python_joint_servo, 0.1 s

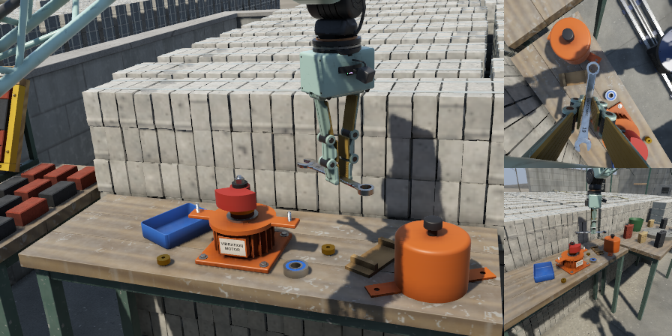R joints 15 59 52 0 69 -64, 1028 -273 1001, 0 0 -100, -75 66 0, 18. Torso joints 149. Camera -12 -505 1402, 87 35 -34, 35 -93 -7
arm.servo_j([0.268, 1.034, 0.913, 0.002, 1.198, -1.115])
arm.gripper.move(0.018)
torso.move(0.149)

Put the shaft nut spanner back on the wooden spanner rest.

arm.servo_j([0.282, 1.046, 0.913, 0.000, 1.179, -0.963])
arm.gripper.move(0.000)
